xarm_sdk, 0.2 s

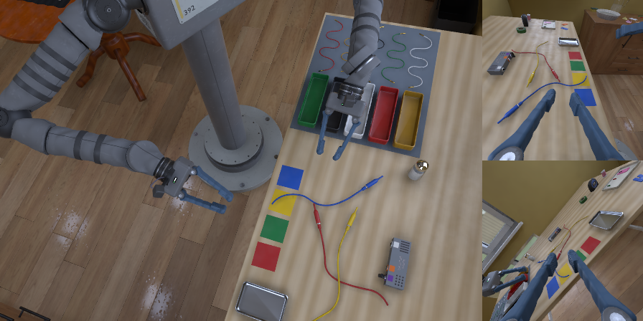R 551 -289 162, 85 41 -34, 17 -81 -57, 24. L 603 35 115, 38 -71 -59, -90 -43 -5, 31. Camera 867 -334 1057, -39 15 -91, 60 79 -12
right.set_servo_cartesian([550.6, -288.7, 161.9, -120.7, -48.9, -39.8])
right.set_gripper_position(162)
left.set_servo_cartesian([603.4, 34.9, 115.1, -174.9, -53.5, -68.4])
left.set_gripper_position(215)

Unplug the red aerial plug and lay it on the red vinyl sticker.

right.set_servo_cartesian([557.8, -277.8, 156.0, -119.2, -45.2, -45.4])
left.set_servo_cartesian([620.8, 20.3, 100.4, -175.9, -51.8, -65.6])
